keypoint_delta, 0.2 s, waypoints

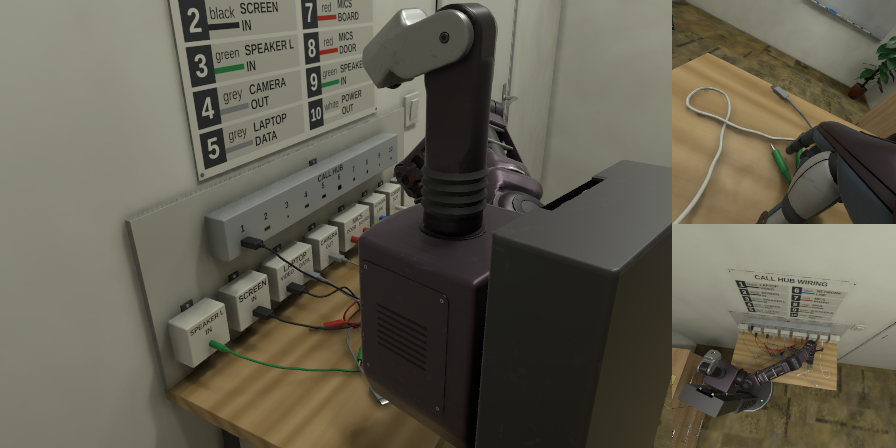R 248 531 1093, 7 96 26, 74 12 -67, 55, tips 13 -7 104, 13 85 105, 6 36 63, -8 33 56, -18 33 50. Base. Camera 1422, -2 40 92, 100 5 0

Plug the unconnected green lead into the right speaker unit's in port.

R500499499504500497497499503t500500500i500500500m500501500r500500500l501500500 B500500500
